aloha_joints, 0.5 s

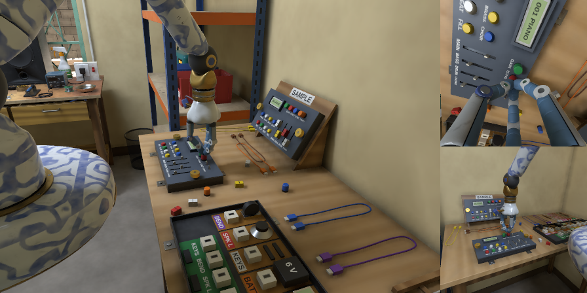R joints -40 43 -12 102 15 36 28, 469 243 65, 1 1 -100, 99 -16 0, 0, tips 0 -7 147, 6 4 147, -7 4 147. Torso joints 574. Base. Camera 269 -465 426, 30 85 -43, 95 -32 1
[-0.699, 0.756, -0.217, 1.773, 0.259, 0.631, 0.496, 0.00, 0.000, -0.007, 0.147, 0.006, 0.004, 0.147, -0.007, 0.004, 0.147, 0.574, 0.000, 0.000, 0.000]

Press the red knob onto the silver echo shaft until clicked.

[-0.689, 0.788, -0.208, 1.764, 0.265, 0.611, 0.489, 0.00, 0.000, 0.002, 0.143, -0.004, -0.003, 0.141, 0.003, -0.001, 0.142, 0.573, 0.000, 0.000, 0.000]
